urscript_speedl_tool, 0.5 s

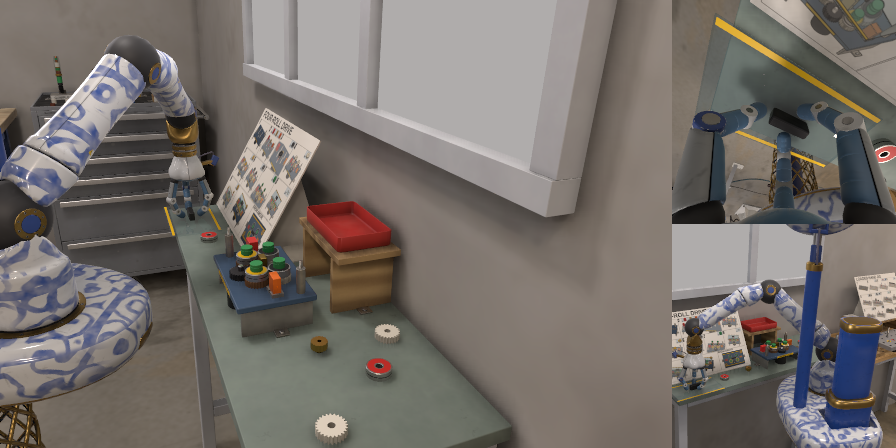R -370 479 1283, 0 100 1, 37 1 -93, 39, tips 0 -31 146, 23 13 146, -22 13 146. Base. Camera 502, 1 37 93, 100 -2 0

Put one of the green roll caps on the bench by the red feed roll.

speedl(in_tool([0.000, 0.002, -0.030, 0.00, 0.00, 0.00]), a=5)
rq_move(186)
set_thumb([0.000, 0.009, 0.000])
set_index([-0.004, -0.002, 0.000])
set_middle([0.005, -0.003, 0.000])
set_base([0.000, 0.000, 0.000])
